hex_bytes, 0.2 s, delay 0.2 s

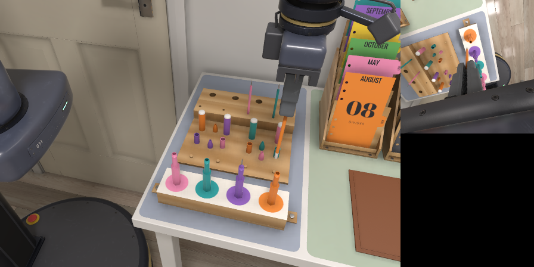R 122 286 362, 0 100 0, -26 0 -97, 5. Base. Camera 537, -1 69 73, 100 2 0

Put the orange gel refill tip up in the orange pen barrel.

808808849800800800F0F800800800
